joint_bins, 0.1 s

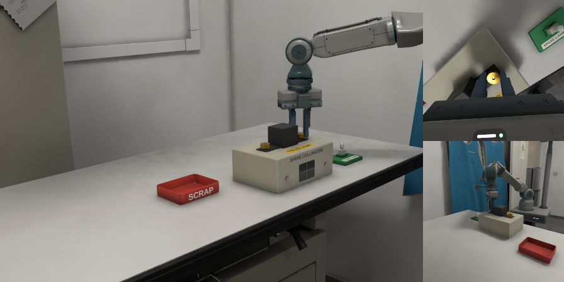R joints 45 51 70 84 -49 79 -110, 621 -55 112, 0 -1 -100, -67 -74 1, 25. Torso joints 398. Camera -75 1117 431, 64 -73 -24, -76 -65 -4

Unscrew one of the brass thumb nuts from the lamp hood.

128 128 128 128 128 128 128 35 128
